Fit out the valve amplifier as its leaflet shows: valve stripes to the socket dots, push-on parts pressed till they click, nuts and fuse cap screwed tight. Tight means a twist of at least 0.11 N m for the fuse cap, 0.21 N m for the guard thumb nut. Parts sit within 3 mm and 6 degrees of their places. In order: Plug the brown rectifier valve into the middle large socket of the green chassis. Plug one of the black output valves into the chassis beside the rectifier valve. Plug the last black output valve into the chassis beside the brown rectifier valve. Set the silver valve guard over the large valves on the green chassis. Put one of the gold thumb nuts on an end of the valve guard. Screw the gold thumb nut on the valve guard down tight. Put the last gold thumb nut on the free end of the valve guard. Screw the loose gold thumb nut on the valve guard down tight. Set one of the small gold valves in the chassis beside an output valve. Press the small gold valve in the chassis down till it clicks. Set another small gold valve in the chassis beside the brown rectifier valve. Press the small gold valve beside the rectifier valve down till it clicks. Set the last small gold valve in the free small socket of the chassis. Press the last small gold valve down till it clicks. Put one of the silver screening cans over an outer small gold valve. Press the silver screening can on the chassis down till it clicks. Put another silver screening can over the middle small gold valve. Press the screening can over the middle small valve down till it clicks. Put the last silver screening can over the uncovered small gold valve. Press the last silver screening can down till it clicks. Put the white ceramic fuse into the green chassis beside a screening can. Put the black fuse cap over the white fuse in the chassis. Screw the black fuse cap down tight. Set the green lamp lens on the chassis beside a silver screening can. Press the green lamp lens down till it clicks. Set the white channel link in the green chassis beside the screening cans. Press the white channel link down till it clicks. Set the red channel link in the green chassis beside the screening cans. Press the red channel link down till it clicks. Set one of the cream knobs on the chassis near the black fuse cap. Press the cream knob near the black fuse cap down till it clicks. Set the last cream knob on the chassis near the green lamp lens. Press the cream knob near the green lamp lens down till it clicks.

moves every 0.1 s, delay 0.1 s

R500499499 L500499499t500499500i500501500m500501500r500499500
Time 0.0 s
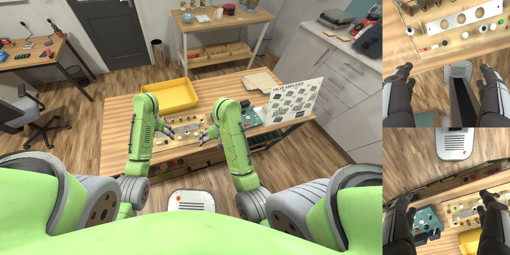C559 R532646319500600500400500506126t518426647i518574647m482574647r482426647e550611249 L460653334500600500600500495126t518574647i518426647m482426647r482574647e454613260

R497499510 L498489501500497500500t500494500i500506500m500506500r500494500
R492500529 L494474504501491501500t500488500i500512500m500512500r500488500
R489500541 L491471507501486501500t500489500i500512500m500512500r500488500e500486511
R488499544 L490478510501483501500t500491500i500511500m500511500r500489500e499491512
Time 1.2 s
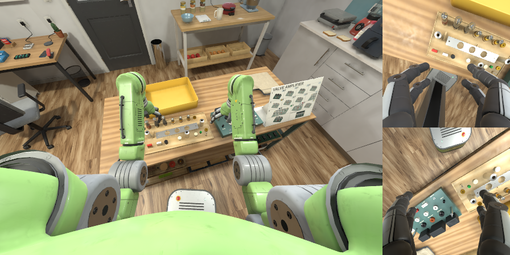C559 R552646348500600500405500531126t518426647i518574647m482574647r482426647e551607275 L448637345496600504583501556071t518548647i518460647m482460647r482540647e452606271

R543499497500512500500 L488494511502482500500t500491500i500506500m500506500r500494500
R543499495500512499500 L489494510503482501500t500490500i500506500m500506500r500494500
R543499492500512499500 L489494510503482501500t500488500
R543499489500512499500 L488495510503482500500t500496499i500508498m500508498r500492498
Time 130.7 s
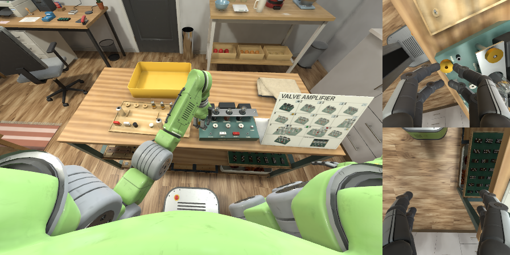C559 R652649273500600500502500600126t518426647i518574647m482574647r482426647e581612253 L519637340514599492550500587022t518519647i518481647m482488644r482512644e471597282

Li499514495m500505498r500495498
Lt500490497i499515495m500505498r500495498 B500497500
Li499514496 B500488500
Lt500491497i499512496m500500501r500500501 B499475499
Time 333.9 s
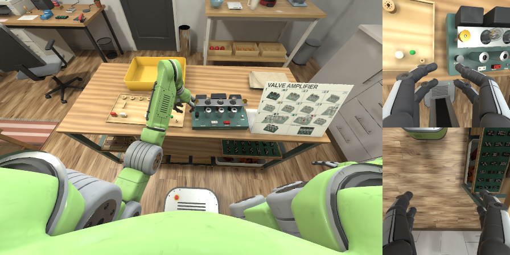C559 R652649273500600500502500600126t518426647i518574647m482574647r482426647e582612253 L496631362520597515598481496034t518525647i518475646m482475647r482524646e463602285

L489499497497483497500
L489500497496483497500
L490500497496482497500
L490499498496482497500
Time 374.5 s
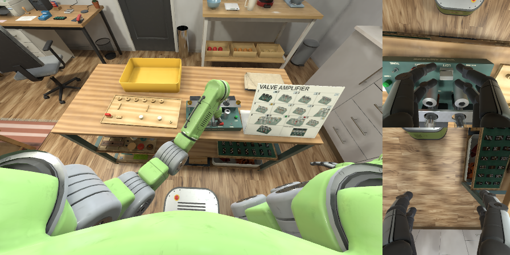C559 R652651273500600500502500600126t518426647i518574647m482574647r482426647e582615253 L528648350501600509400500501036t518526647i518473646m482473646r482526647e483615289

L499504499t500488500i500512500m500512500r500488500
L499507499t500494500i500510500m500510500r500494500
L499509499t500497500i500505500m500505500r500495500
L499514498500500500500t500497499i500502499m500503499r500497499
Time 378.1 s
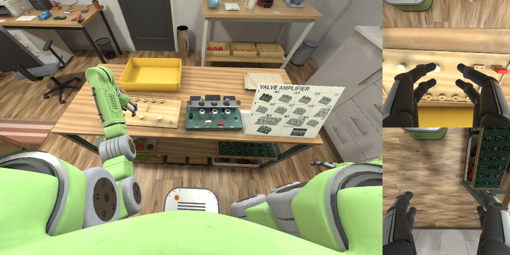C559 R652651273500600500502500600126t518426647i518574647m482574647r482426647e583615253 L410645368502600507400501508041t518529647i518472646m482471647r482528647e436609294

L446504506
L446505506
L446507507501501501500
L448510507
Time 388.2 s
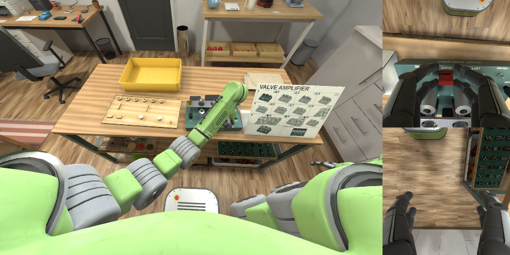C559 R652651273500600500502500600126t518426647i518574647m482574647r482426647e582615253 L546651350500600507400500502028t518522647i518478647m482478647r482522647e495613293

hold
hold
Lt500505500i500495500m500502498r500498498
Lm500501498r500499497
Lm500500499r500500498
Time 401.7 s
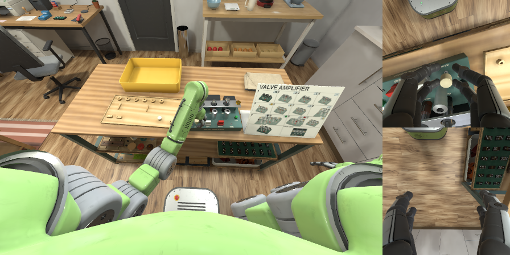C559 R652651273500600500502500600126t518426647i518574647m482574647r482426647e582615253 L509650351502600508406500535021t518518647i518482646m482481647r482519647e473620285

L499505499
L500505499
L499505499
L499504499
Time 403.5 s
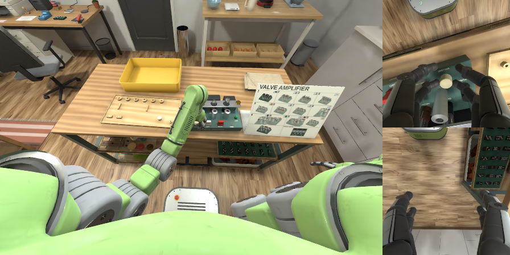C559 R652651273500600500502500600126t518426647i518574647m482574647r482426647e582615253 L509655351502600508406500535033t518525647i518476647m482479645r482520645e472623285

L499494499m500498501r500502501
L499491499m500497501r500503501
L499491499500500499500
L499494499m500498501r500502501
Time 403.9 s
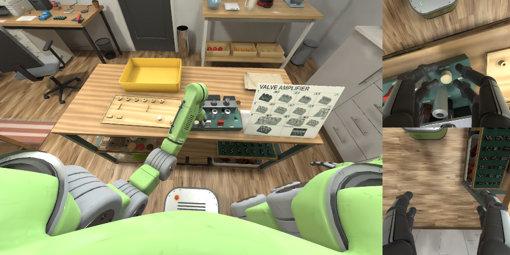C559 R652651273500600500502500600126t518426647i518574647m482574647r482426647e582615253 L509652351503600508406500535033t518525647i518476647m482477646r482523646e473621285

hold
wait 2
Lt500494500i500505500m500506500r500495500
L499500499t500488500i500511500m500511500r500489500
L499502499t500487500i500512500m500512500r500488500
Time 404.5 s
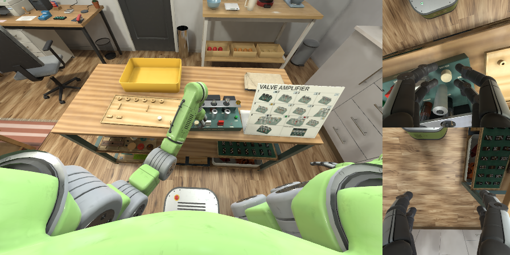C559 R652651273500600500502500600126t518426647i518574647m482574647r482426647e582615253 L509651351503600508406500535032t518524647i518476647m482476647r482524647e472621285

L499505499t500496498i500506498m500506498r500494498
L499507499t500486494i500521491m500521491r500479491
L499508499t500498500i500503500m500503500r500500501
L499512499t500495499i500505499m500509498r500492498
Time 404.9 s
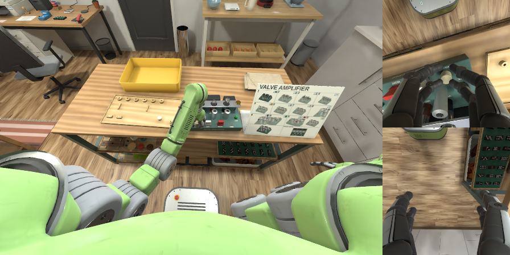C559 R652651273500600500502500600126t518426647i518574647m482574647r482426647e582615253 L509653351503600508406500535007t518512645i518489644m482486646r482514645e472622285

L499516499499500501500t500502501i500496502m500505499r500495499
L499516500t500498499i500501499m500508497r500491497
Lm500508498
hold
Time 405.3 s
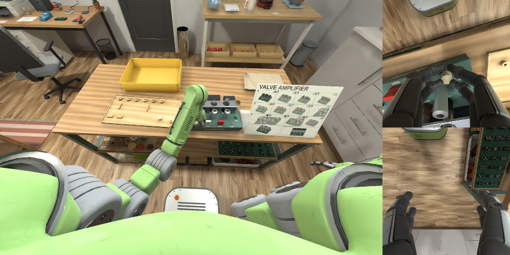C558 R652651273500600500502500600126t518426647i518574647m482574647r482426647e583616254 L510654353503599510406500535000t518508645i518492644m482487645r482515645e473623286

hold
hold
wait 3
L498505500t500501500m500507499r500491499
L498495500t500506501i500494501m500501500r500497500
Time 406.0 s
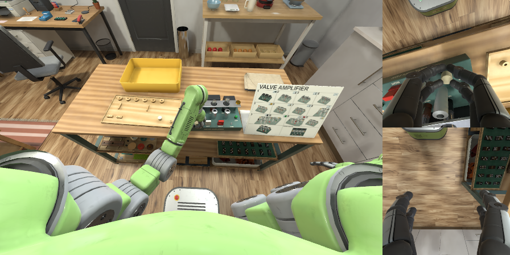C558 R652651273500600500502500600126t518426647i518574647m482574647r482426647e583616254 L510653352503599510406499535000t518507644i518493644m482487645r482515645e473623286

L499487500t500514502i500486503m500492501r500506501
L496481500t500516502i500483503m500487501r500512501
L478486503
L459494508500499500500
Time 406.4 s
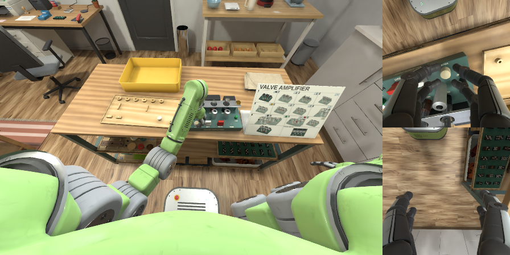C559 R652651272500600500502500600126t518426647i518574647m482574647r482426647e582615252 L508648351503600508406500535026t518522647i518480646m482480646r482521646e472619285

L450499512500498500500
L449500514500497500500
L450500514
L450500513500498501500
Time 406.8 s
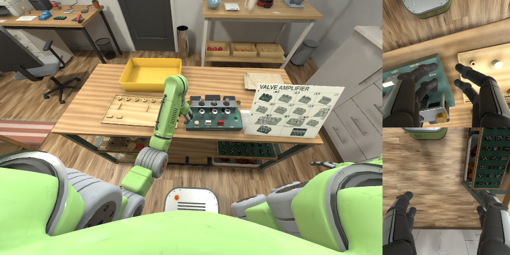C559 R652651273500600500502500600126t518426647i518574647m482574647r482426647e582615253 L487648357503600508405500532033t518525647i518476647m482475647r482525647e465618286

L450501512500498501500
L450503512500498500500
L451508513500498500500
L453513512501498501500
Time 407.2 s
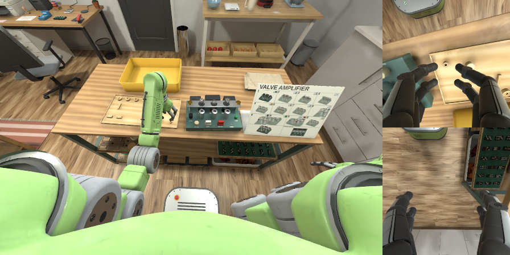C559 R652651273500600500502500600126t518426647i518574647m482574647r482426647e582615253 L466649364503600507405501530033t518525647i518475647m482475647r482525647e457618289

L460520510501498501500
L471524507
L485517503
hold
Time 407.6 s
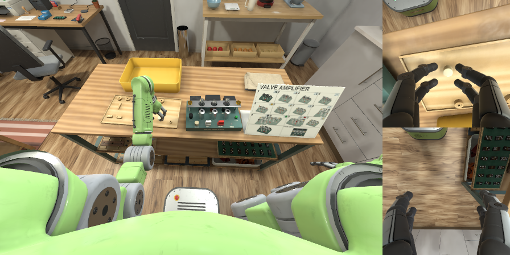C559 R652651272500600500502500600126t518426647i518574647m482574647r482426647e583615253 L451658368502600508404500528033t518525647i518475647m482475647r482525647e452621291

hold
L500499498500499500500
hold
hold
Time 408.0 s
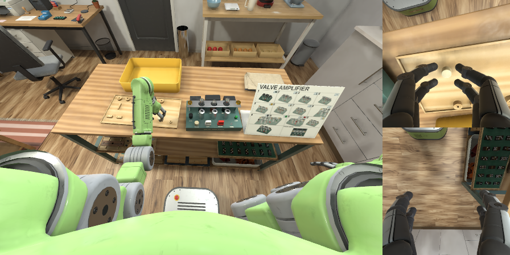C559 R652651273500600500502500600126t518426647i518574647m482574647r482426647e582615253 L451658368502600508404500527033t518525647i518475647m482475647r482525647e451622291

L499509500
L498517500501500500500
L498517499
L499513499
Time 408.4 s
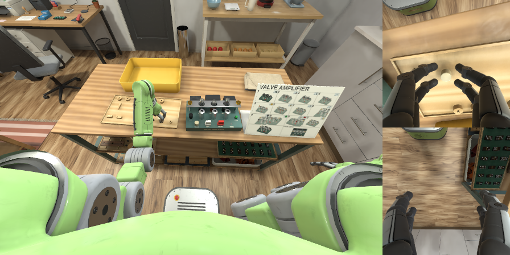C559 R652651272500600500502500600126t518426647i518574647m482574647r482426647e582615253 L451663368502600508404500527033t518525647i518475647m482475647r482525647e451624290

L499509499
L500506499
hold
hold
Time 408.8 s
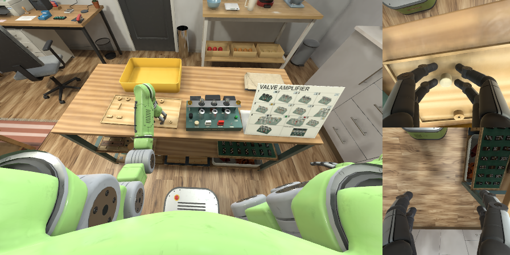C559 R652651272500600500502500600126t518426647i518574647m482574647r482426647e583615253 L451667368502600509404500527033t518525647i518475647m482475647r482525647e451626289

L499500499
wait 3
Lt500495500i500505500m500505500r500495500
hold
Lt500495500i500505500m500505500r500495500
Lt500497499i500504499m500504499r500496499
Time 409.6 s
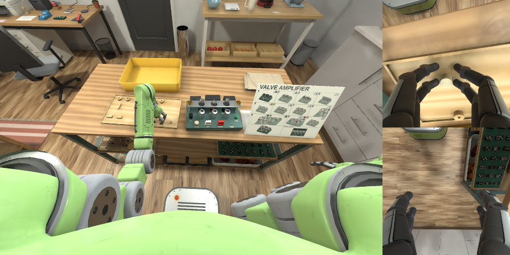C559 R652651273500600500502500600126t518426647i518574647m482574647r482426647e582615253 L451667368502600509404500527026t518521647i518479647m482479647r482522647e451626289

Lt500492497i500512496m500512496r500488496
Lt500487495i500519492m500519492r500481492
Lm500518493r500482493
Lt500506503i500492503m500500501r500500501
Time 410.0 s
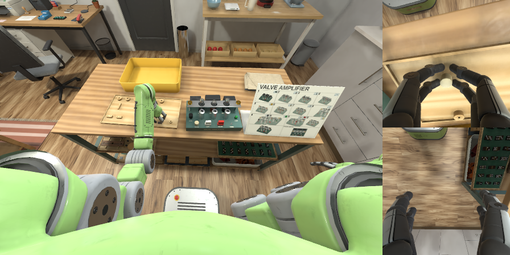C559 R652651272500600500502500600126t518426647i518574647m482574647r482426647e582615253 L451667368502600509404500527002t518510643i518493642m482481646r482519646e451626289

L499497499
L499492499
L499484499r500498500
L499475499m500502500
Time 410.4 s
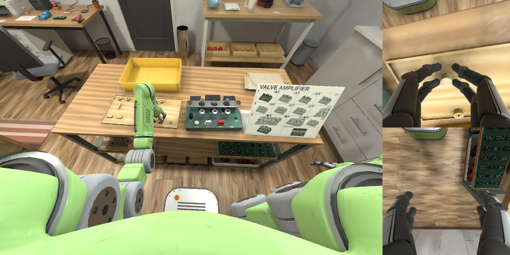C559 R652651272500600500502500600126t518426647i518574647m482574647r482426647e583615253 L451664368502600509404500527020t518518647i518483646m482480647r482521647e451626289

L500477499m500503500r500497500
L500488499
L499497499
L499499500m500503499r500496499
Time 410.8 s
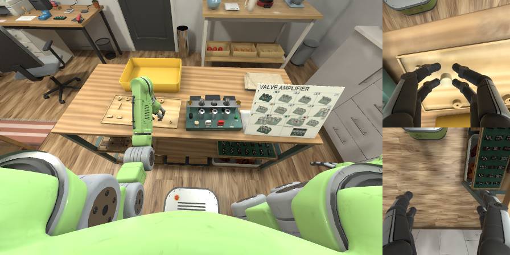C559 R652651273500600500502500600126t518426647i518574647m482574647r482426647e582615253 L451657368502600509404500527021t518519647i518482646m482480648r482520648e451623291

Lm500504499
hold
L500499499m500504498r500496498
L502485498
L506468498500499500500m500504498r500496498
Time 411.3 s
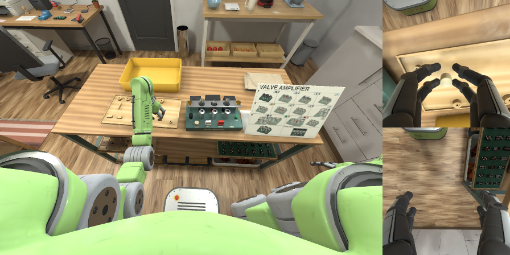C559 R652651272500600500502500600126t518426647i518574647m482574647r482426647e583615253 L451657368502600509404500527021t518519647i518482646m482480647r482520647e451622291

L515461497500498500500r500495498
L524462496500496500500m500505498
L533465495499495500500
L540469494499494500500
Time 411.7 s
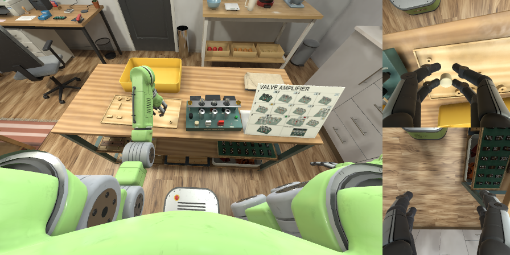C559 R652651272500600500502500600126t518426647i518574647m482574647r482426647e583615253 L457642367502600509403499524021t518519647i518482646m482480647r482519646e454614292

L544475493499493500500m500505499r500495499
L546479492500493500500
L547483492500493499500
L548487492500493499500m500506499
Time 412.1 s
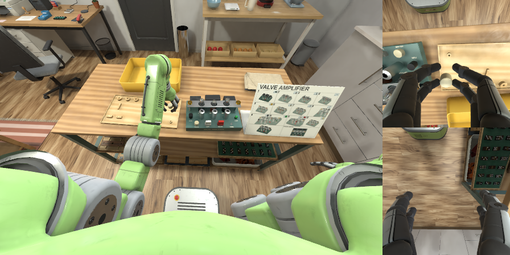C559 R652651273500600500502500600126t518426647i518574647m482574647r482426647e582615253 L476631364500600509401499514021t518519647i518482646m482480647r482520647e461603291

L549490492500492499500r500494499
L550493492500492499500
L550496492500492499500
L550498492500493499500m500506498r500494498
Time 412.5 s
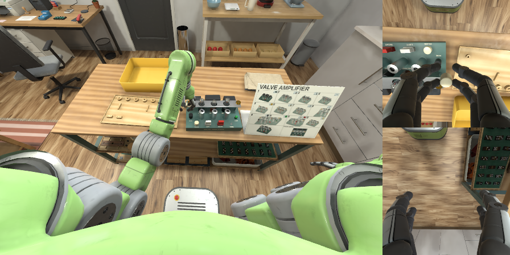C559 R652651273500600500502500600126t518426647i518574647m482574647r482426647e582615253 L498627361499600508400499502021t518519647i518482646m482481647r482520647e470598292

L549500492500493499500
L550501492500492499500
L550503492501492499500m500507498r500493498
L549505492501493499500
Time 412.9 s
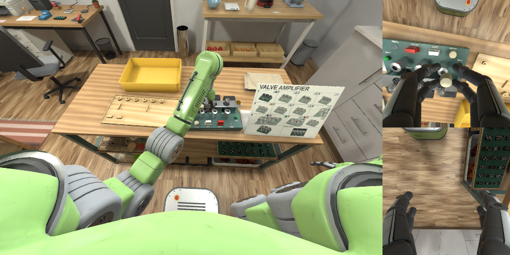C559 R652651273500600500502500600126t518426647i518574647m482574647r482426647e582615253 L520627357498600508400499490021t518519647i518482646m482481647r482519647e482596294

L549508492501493499500
L548511492501492499500r500493497
L547514492501493499500
L546518492501493499500
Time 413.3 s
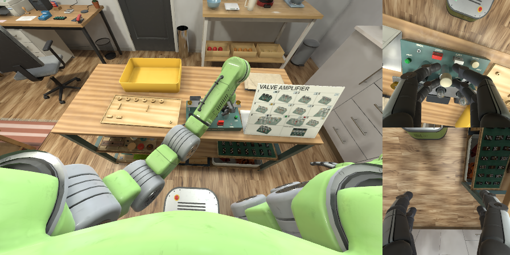C559 R652651273500600500502500600126t518426647i518574647m482574647r482426647e582615253 L542631354497600508402498479021t518519647i518482646m482481647r482519647e495598297

L542523493501494498500m500507497
L536527494501495498500r500493498
L525531495501496498500
L515533497501497498500m500508498
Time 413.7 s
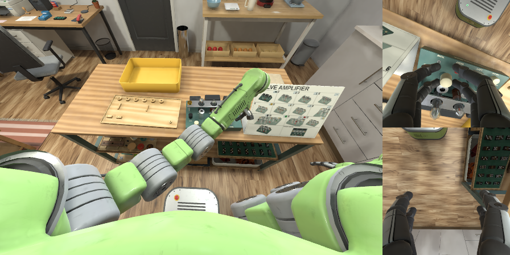C559 R651651272500600500502500600126t518426647i518574647m482574647r482426647e581615253 L560641351496600508405498470021t518519647i518482646m482481646r482519646e507599297

L506523498
L501508499r500492498
L498501500
Le499487500
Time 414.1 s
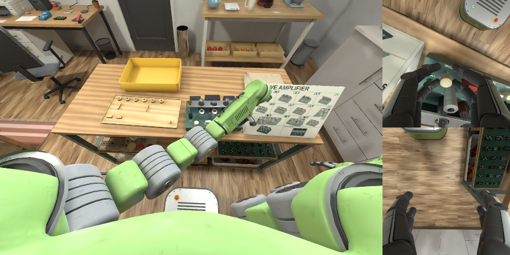C559 R651651272500600500502500600126t518426647i518574647m482574647r482426647e582615253 L565650350496600508406499467021t518519647i518482646m482481647r482519646e508601296

L498499500500500500500
hold
L499501500
L498503500
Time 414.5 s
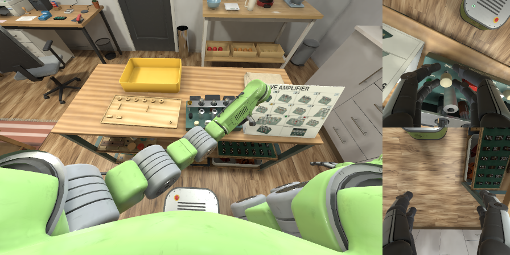C559 R651651273500600500502500600126t518426647i518574647m482574647r482426647e582615253 L565650350496600508406499467021t518519647i518482646m482481647r482519647e508601296

L498504500499500500500r500491498
L498505500
L498505500
L498505499m500509497
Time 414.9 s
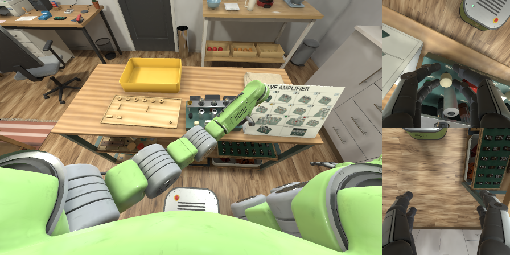C559 R651651273500600500502500600126t518426647i518574647m482574647r482426647e582615253 L565652351496600507406499467021t518519647i518482646m482481647r482519647e508601297

L499504499
L499503499
L499502499r500491497
hold
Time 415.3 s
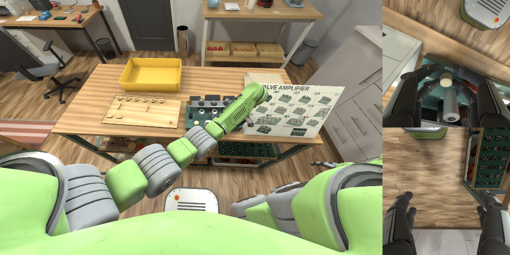C559 R651651273500600500502500600126t518426647i518574647m482574647r482426647e582615253 L564654351496600507406499467021t518519647i518482646m482481647r482519647e508601297

hold
hold
Lm500509497
hold
hold
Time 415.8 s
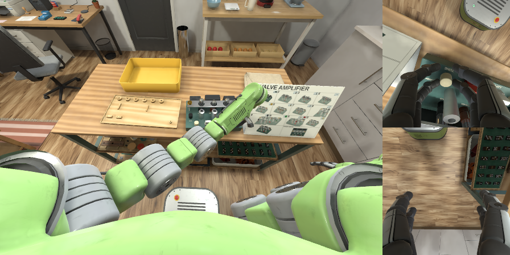C559 R651651273500600500502500600126t518426647i518574647m482574647r482426647e582615253 L564655351496600507406499467021t518519647i518482646m482481647r482519647e508601297

L499498498r500491496
hold
Lm500510497
hold
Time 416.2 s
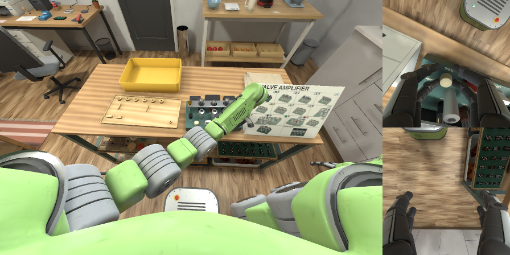C559 R651651273500600500502500600126t518426647i518574647m482574647r482426647e582615253 L565655351496600507406499467021t518519647i518482646m482481647r482519646e508601297

Lt500501499i500498500m500508497r500492497
Lt500506500i500494500m500503498r500497498
Lm500502498r500498498
Lm500501498r500499498
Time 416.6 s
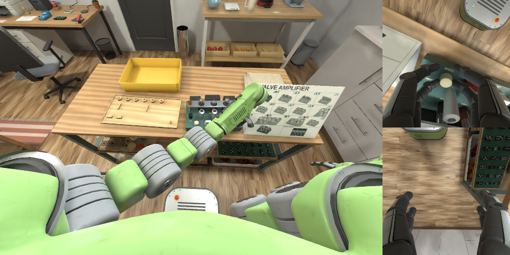C559 R651651272500600500502500600126t518426647i518574647m482574647r482426647e582615253 L565655351496600507406499467027t518522647i518479646m482480646r482520646e508601297

Lm500501499r500500499
Lm500500499r500500499
Lm500499500r500501500
L498497499m500498500r500501500
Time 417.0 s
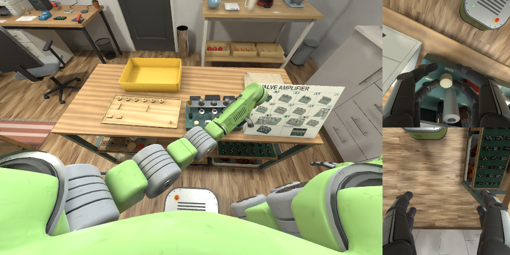C559 R651651272500600500502500600126t518426647i518574647m482574647r482426647e582615253 L565655351496600507406499467033t518525647i518476646m482480645r482521645e508601297

L498494499r500502501
L499491499m500497501r500503501
L499490498r500503501
L499493497r500502501
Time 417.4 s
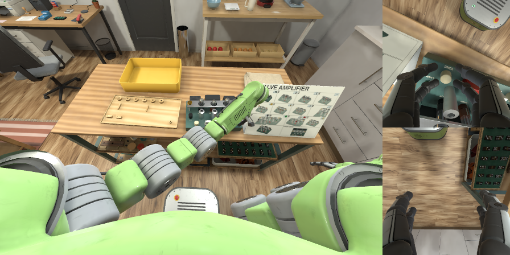C559 R651651272500600500502500600126t518426647i518574647m482574647r482426647e582615253 L564652351496600507406499467033t518525647i518476646m482477646r482523646e508601297

L499497498501500500500
hold
hold
L499499499500500499500t500497499i500501500m500501500r500499500
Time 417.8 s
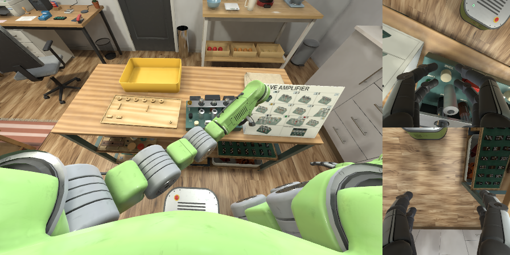C559 R651651273500600500502500600126t518426647i518574647m482574647r482426647e582615253 L565651350496600508406499467033t518525647i518476646m482476646r482524646e508601296

L499500499t500492499i500507500m500506500r500493500
L498502499t500487499i500512500m500511500r500489500
L498505499t500489500i500512500m500511500r500489500
L499507499t500497499i500506498m500505498r500494498
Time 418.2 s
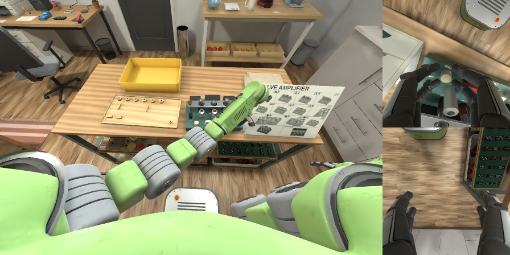C559 R651651273500600500502500600126t518426647i518574647m482574647r482426647e582615253 L565652350497600508406500467016t518515646i518483647m482483646r482518647e508602296

L499508499t500487494i500520491m500520491r500480491
L499510498t500499500i500503499m500503499r500497499
L498513498t500489496i500515494m500518493r500480493
L498514498t500489495i500515493m500523490r500474489
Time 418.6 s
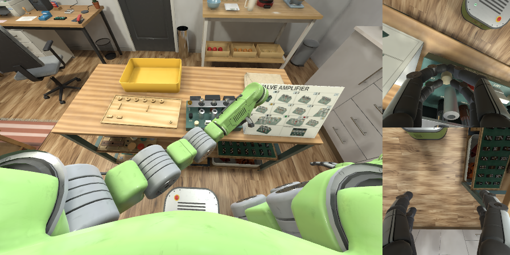C559 R652651273500600500502500600126t518426647i518574647m482574647r482426647e582616253 L565654351498600509406501467000t518508644i518494643m482486645r482516646e508602297

Li500516491
Lt500495498i500508497m500516494r500481494
Lt500502501i500498501m500506499r500491498
Lt500504501i500495502m500504499r500493499
L497510499t500505501i500494502m500503500r500494500
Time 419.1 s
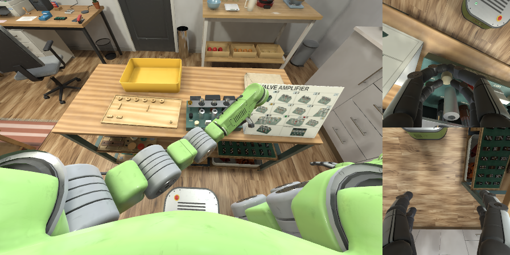C559 R652651273500600500502500600126t518426647i518574647m482574647r482426647e583616254 L566654352497599510406501467000t518508645i518495644m482486645r482517645e509602297

L497500498t500511502i500487503m500494501r500502501
L497491498t500522502i500476503m500482502r500514502
L499483499t500526501i500472501m500477501r500522501
L499475499t500519500i500479500m500480500r500520500
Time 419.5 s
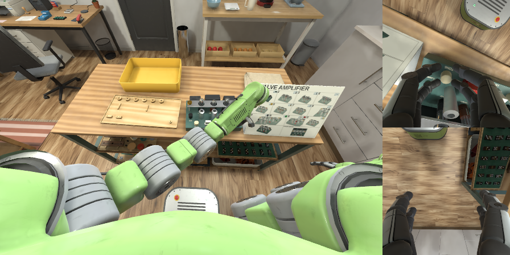C559 R652651273500600500502500600126t518426647i518574647m482574647r482426647e582615252 L564652350497600508406500467030t518524647i518478647m482477647r482522647e508602296

L498471498
L498468498m500495500
L498467499
L499467499
